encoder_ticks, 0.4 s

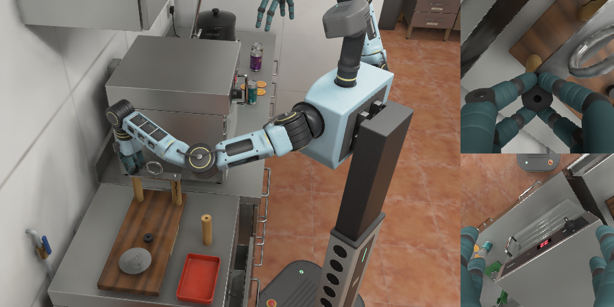R joints 157 4 -111 57 -25 115 146, 349 -14 594, 0 0 -100, 0 100 0, 112, tips 19 -66 131, 19 66 131, -19 66 131, -19 -66 131. L joints 57 54 -32 61 -121 109 163, 510 505 183, -6 -4 -100, -98 17 5, 0, tips 19 8 129, 19 -8 131, -19 -8 130, -19 6 131. Torso joints 864. Base. Camera -480 1130 1178, 51 -58 -64, -74 -67 1
3837,2089,781,2697,1764,3359,3705,112,19,-66,131,19,66,131,-19,66,131,-19,-66,131,2697,2663,1688,2740,677,3285,3908,0,19,8,129,19,-8,131,-19,-8,130,-19,6,131,864,0,0,2048

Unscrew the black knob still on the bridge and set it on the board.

3838,2090,781,2699,1764,3359,3705,112,19,-66,131,19,66,131,-19,66,131,-19,-66,131,2707,2667,1686,2745,681,3296,3884,14,18,17,131,19,-16,131,-19,-16,131,-19,16,131,864,0,0,2048
